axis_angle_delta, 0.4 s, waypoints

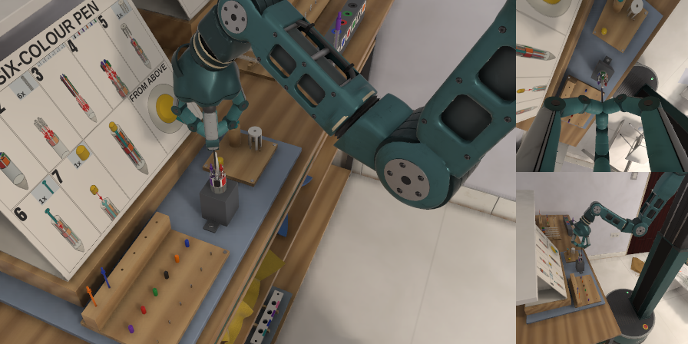R 482 -77 207, -1 0 -100, -100 -6 1, 0, tips 0 -7 137, 8 5 137, -8 5 137. Base. Camera 146 419 760, 32 -61 -73, -89 -46 0

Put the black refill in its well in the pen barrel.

position: 0.0 -0.2 -1.6; rotation: -0.89 0.38 0.24 0.1; gripper: 0.1; thumb: 0.0 0.6 -0.5; index: -0.9 -0.5 -0.8; middle: 0.9 -0.5 -0.8
base: 0.0 0.0 0.1
